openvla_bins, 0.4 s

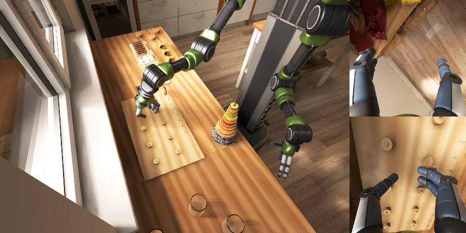R -128 -18 955, 4 48 88, 81 -53 25, 40, tips 0 -29 146, 12 28 147, -12 28 147. L 541 249 973, -8 90 43, 39 -37 84, 126, tips 0 75 145, 12 -74 147, -12 -74 147. Base. Camera 1640, 0 -61 -79

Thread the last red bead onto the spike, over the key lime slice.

127 126 129 128 128 128 82 128 128 128 128 128 128 128 128 128 127 126 128 128 128 128 255 128 128 128 128 128 128 128 128 128 118 68 127
